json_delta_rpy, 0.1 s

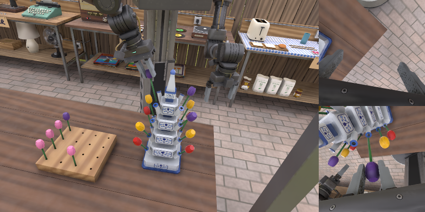R 416 -193 350, 8 43 -90, -53 -75 -40, 26. L 440 126 222, 0 0 -100, 0 100 0, 110. Camera 1062 -361 691, -76 26 -59, 27 96 7

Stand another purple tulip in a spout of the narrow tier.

{"right": {"grip": 0.18}}
